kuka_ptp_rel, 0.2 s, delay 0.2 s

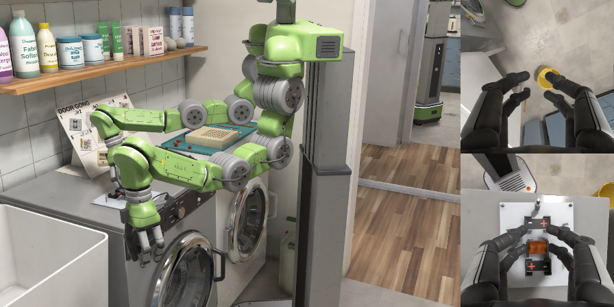R joints -12 30 46 22 135 152 70, 551 -26 905, -33 22 -92, 46 89 5, 29, tips 18 -23 147, 18 22 146, -18 25 147, -18 -25 147. L joints 38 9 61 48 70 -164 -22, 450 514 949, -5 6 -100, -55 83 8, 24, tips 18 20 147, 18 -20 147, -18 -20 146, -18 20 146. Torso joints 690. Base. Camera 321 1528 1573, -7 -94 -34, -100 7 0

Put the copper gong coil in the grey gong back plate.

R: PTP_REL {A1 0.18, A2 0.23, A3 -1.05, A4 0.37, A5 0.78, A6 -0.54, A7 0.21}
R: GRIP(29.4)
R: SET_middle({middle_x 0.0, middle_y -1.1, middle_z -1.0})
R: SET_ring({ring_x 0.0, ring_y 1.0, ring_z -1.0})
L: GRIP(23.3)
